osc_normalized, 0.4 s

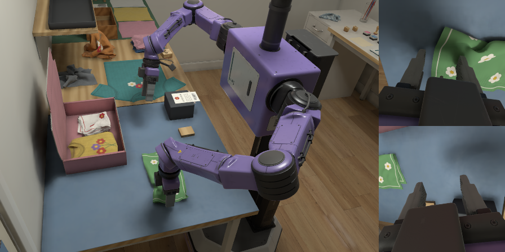R 411 -238 137, 20 29 -94, 4 -96 -29, 60. L 435 193 27, 0 -3 -100, -8 -100 3, 54. Base. Camera 631 825 896, -28 -71 -64, -95 31 7

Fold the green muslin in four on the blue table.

[0.000, 0.000, 0.000, 0.000, 0.000, 0.000, -0.28, 0.004, 0.000, -0.076, 0.000, 0.000, 0.000, -0.15, 0.000, 0.000, 0.000]
